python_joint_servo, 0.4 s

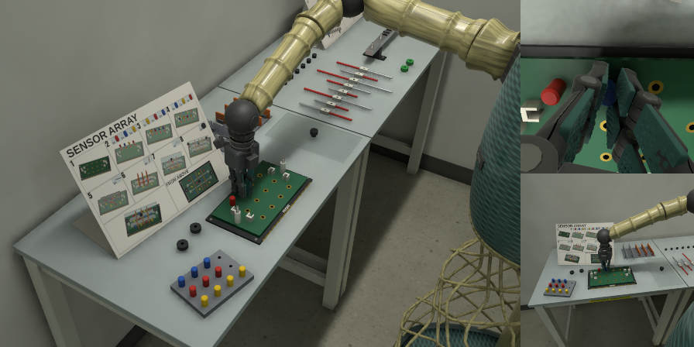R joints 97 33 65 98 93 68 -79, 759 -95 44, 1 1 -100, -62 -79 -1, 11. Torso joints 710. Camera 549 1049 1058, 11 -76 -64, -99 -15 1
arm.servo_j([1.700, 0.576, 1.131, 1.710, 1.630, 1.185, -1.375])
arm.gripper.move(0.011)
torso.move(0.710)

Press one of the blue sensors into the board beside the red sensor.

arm.servo_j([1.703, 0.579, 1.133, 1.713, 1.633, 1.186, -1.378])
arm.gripper.move(0.000)
